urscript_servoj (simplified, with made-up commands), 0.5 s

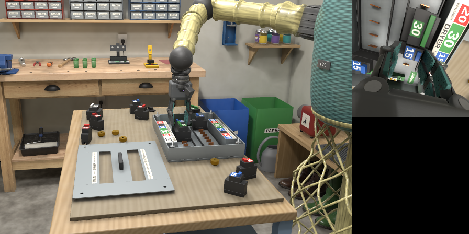R joints 102 58 60 122 -96 -70 -20, 609 -266 80, 1 0 -100, 99 -12 1, 48. Torso joints 748. Base. Camera 1054 1020 528, -30 -90 -31, -95 31 2
servoj([1.7781, 1.0201, 1.0479, 2.1226, -1.6673, -1.2137, -0.3571])
rq_move(145)
set_torso([0.748])
set_base([0.000, 0.000, 0.0000])

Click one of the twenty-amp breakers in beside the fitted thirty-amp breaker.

servoj([1.8054, 1.0250, 1.0523, 2.1266, -1.6409, -1.2312, -0.3664])
set_base([0.000, 0.000, 0.0006])
